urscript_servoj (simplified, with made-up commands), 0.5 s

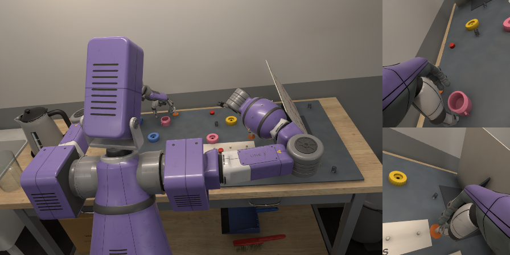R joints 131 91 -95 128 59 -86 74, 433 -407 127, 1 0 -100, 79 -61 1, 0, tips 15 40 124, 24 52 125, 6 54 125, -10 41 62. L joints 112 11 -79 45 98 -61 -31, 674 -12 77, 0 0 -100, -49 87 0, 54, tips 15 -12 125, 24 -81 126, 6 -82 126, -10 -40 66. Torso joints 417. Base. Camera -505 -285 855, 80 10 -59, 3 -99 -12
right: servoj([2.2781, 1.5836, -1.6509, 2.2279, 1.0295, -1.5014, 1.2893])
right: rq_move(255)
right: set_thumb([0.015, 0.040, 0.124])
right: set_index([0.024, 0.052, 0.125])
right: set_middle([0.006, 0.054, 0.125])
right: set_ring([-0.010, 0.041, 0.062])
left: servoj([1.9629, 0.1873, -1.3818, 0.7877, 1.7082, -1.0608, -0.5405])
left: rq_move(111)
left: set_thumb([0.015, -0.012, 0.125])
left: set_index([0.024, -0.081, 0.126])
left: set_middle([0.006, -0.082, 0.126])
left: set_ring([-0.010, -0.040, 0.066])
set_torso([0.417])
set_base([0.000, 0.000, 0.0000])

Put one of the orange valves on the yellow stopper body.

right: servoj([2.3858, 2.0435, -1.6858, 2.3443, 1.1934, -1.3003, 0.6824])
right: rq_move(254)
right: set_thumb([0.015, 0.043, 0.123])
right: set_index([0.023, 0.050, 0.124])
right: set_middle([0.006, 0.053, 0.124])
left: servoj([1.9621, 0.1854, -1.3791, 0.7842, 1.7054, -1.0621, -0.5421])
left: rq_move(110)
left: set_index([0.024, -0.082, 0.126])
